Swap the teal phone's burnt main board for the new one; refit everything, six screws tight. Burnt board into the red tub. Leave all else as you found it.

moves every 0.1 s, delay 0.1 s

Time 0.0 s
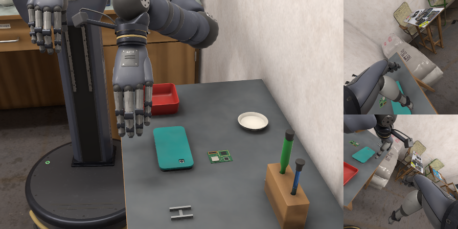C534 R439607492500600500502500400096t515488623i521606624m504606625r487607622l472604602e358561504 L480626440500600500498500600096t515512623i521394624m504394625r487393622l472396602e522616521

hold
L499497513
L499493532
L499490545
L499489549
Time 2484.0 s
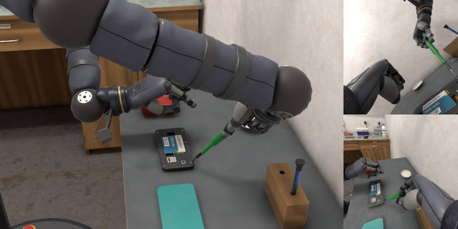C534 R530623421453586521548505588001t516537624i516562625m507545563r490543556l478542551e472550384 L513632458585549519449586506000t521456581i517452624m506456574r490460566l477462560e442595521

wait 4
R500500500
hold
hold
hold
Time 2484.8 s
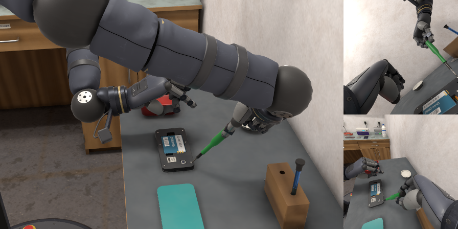C534 R530623421453586521548505588001t516537624i516562625m507545563r490543556l478542551e472550384 L513632458585549519449586506000t521456581i517452624m506456574r490460566l477462560e442595521

hold
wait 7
R499500501
hold
hold
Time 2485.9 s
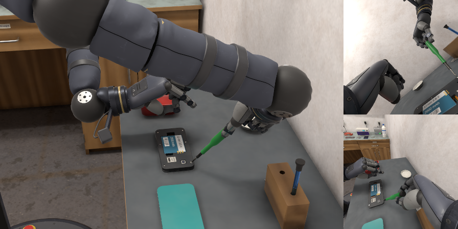C534 R530623422453586521548505588001t516537624i516562625m507545563r490543556l478542551e472550384 L513632458585549519449586506000t521456581i517452624m506456574r490460566l477462560e442595521

hold
hold
hold
hold
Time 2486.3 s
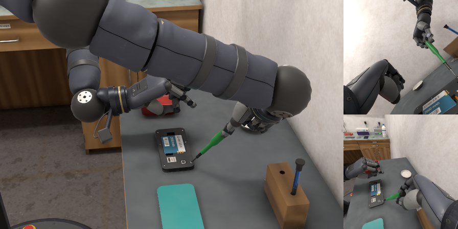C534 R530623422453586521548505588001t516537624i516562625m507545563r490543556l478542551e472550384 L513632458585549519449586506000t521456581i517452624m506456574r490460566l477462560e442595521

hold
hold
R500499500i502481493
hold
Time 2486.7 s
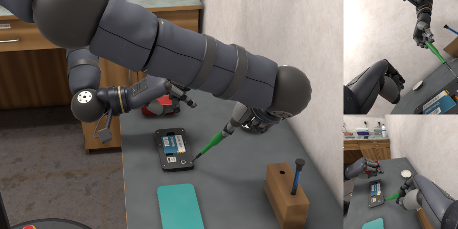C534 R530623422453586521548505588001t516537624i516562625m507545563r490543556l478542551e472550384 L513632458585549519449586506000t521456581i517452624m506456574r490460566l477462560e442595521

hold
R500500499
R501500499
hold
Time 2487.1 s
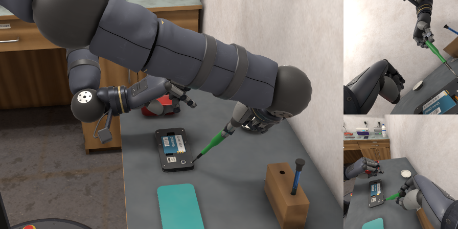C534 R530623421453586521548505588001t516537624i515562625m507545563r490543556l478542551e472550383 L513632458585549519449586506000t521456581i517452624m506456574r490460566l477462560e442595521

hold
hold
hold
hold
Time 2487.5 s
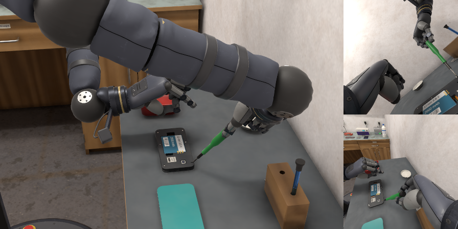C534 R530623421453586521548505588001t516537624i515562625m507545563r490543556l478542551e472550384 L513632458585549519449586506000t521456581i517452624m506456574r490460566l477462560e442595521

hold
hold
hold
hold
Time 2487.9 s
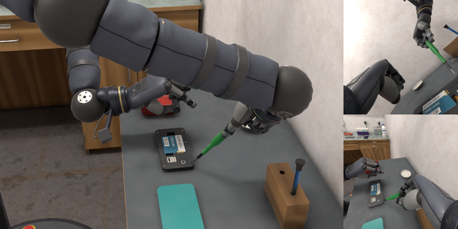C534 R530623421453586521548505588001t516537624i515562625m507545563r490543556l478542551e472550384 L513632458585549519449586506000t521456581i517452624m506456574r490460566l477462560e442595521

hold
Rt500517493
hold
hold
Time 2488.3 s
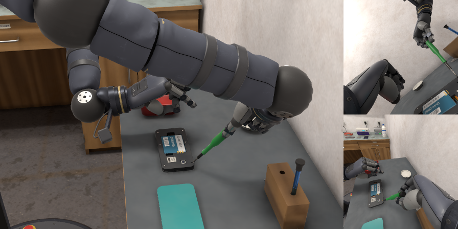C534 R530623421453586521548505588001t515537624i515562625m507545563r490543556l478542551e472550384 L513632458585549519449586506000t521456581i517452624m506456574r490460566l477462560e442595521

hold
hold
hold
hold
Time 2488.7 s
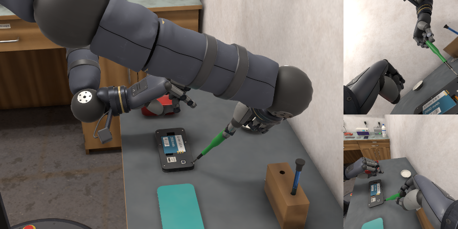C534 R530623421453586521548505588001t515537624i515561625m507545563r490543556l478542551e472550384 L513632458585549519449586506000t521456581i517452624m506456574r490460566l477462560e442595521

hold
hold
hold
hold
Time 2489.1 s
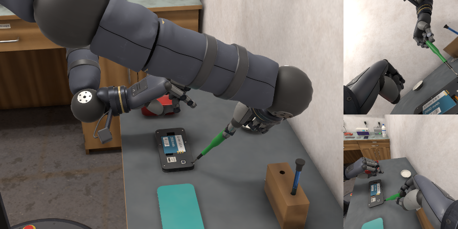C534 R530623421453586521548505588001t515537624i515561625m507545563r490543556l478542551e472550384 L513632458585549519449586506000t521456581i517452624m506456574r490460566l477462560e442595521

hold
hold
hold
hold
